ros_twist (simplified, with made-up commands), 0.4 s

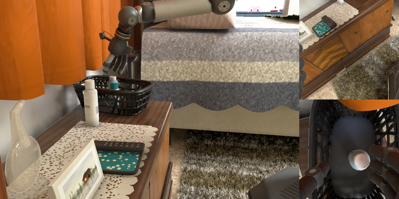R 515 -696 168, 17 -37 -91, -83 -55 6, 60, tips 0 -39 145, 23 37 146, 0 38 147, -23 37 146. L 363 61 254, 34 -77 -55, -92 -17 -35, 126, tips 0 76 145, 23 -74 147, 0 -74 147, -23 -74 147. Camera 1036 353 414, -54 -79 -31, -83 56 0

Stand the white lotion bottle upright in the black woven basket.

right_twist: {linear: {x: 0.155, y: 0.130, z: 0.066}, angular: {x: -0.11, y: -0.18, z: 0.15}}
right_gripper: {position: 0.060}
right_thumb: {thumb_x: 0.000, thumb_y: 0.000, thumb_z: 0.000}
right_index: {index_x: 0.000, index_y: 0.000, index_z: 0.000}
right_middle: {middle_x: 0.000, middle_y: 0.000, middle_z: 0.000}
right_ring: {ring_x: 0.000, ring_y: 0.000, ring_z: 0.000}
left_twist: {linear: {x: 0.000, y: 0.000, z: 0.000}, angular: {x: 0.00, y: 0.00, z: 0.00}}
left_gripper: {position: 0.126}
left_thumb: {thumb_x: 0.000, thumb_y: 0.000, thumb_z: 0.000}
left_index: {index_x: 0.000, index_y: 0.000, index_z: 0.000}
left_middle: {middle_x: 0.000, middle_y: 0.000, middle_z: 0.000}
left_ring: {ring_x: 0.000, ring_y: 0.000, ring_z: 0.000}
